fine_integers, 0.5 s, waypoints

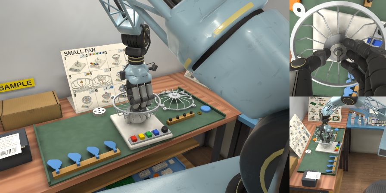R 725 5 113, 1 0 -100, -97 -25 -1, 37, tips 0 -29 176, 30 20 176, 0 31 178, -30 19 176. Camera -49 235 566, 84 -29 -46, -32 -95 1
72514,544,11278,-24832,19135,-130,3667,0,-2873,17649,3034,1963,17616,0,3124,17835,-3035,1941,17616

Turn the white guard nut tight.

72515,572,11492,-27838,14415,-112,4708,0,-3492,17538,3034,3074,17738,0,3598,17836,-3034,2978,17743
